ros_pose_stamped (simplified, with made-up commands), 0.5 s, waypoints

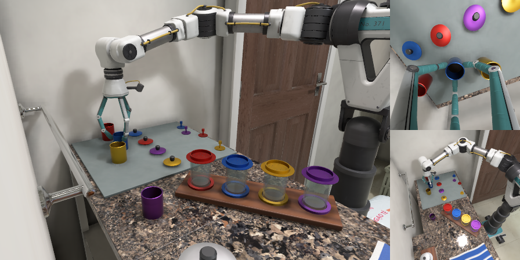R 607 -539 970, 0 0 -100, 82 57 0, 44, tips 0 -28 199, 25 14 200, -25 14 200. Base. Camera 880 296 1310, -55 -76 -35, -81 58 1
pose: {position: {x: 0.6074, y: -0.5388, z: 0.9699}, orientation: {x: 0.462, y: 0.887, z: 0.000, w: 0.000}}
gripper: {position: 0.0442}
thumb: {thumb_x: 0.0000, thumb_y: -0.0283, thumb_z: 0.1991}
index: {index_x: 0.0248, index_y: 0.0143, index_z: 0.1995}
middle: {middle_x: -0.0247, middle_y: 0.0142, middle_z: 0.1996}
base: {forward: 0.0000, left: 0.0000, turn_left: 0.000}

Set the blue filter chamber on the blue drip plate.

pose: {position: {x: 0.6011, y: -0.5191, z: 1.0203}, orientation: {x: 0.462, y: 0.887, z: 0.000, w: 0.000}}
gripper: {position: 0.0294}
thumb: {thumb_x: 0.0000, thumb_y: -0.0152, thumb_z: 0.1961}
index: {index_x: 0.0067, index_y: 0.0037, index_z: 0.1939}
middle: {middle_x: -0.0066, middle_y: 0.0037, middle_z: 0.1940}
base: {forward: 0.0000, left: 0.0001, turn_left: 0.000}
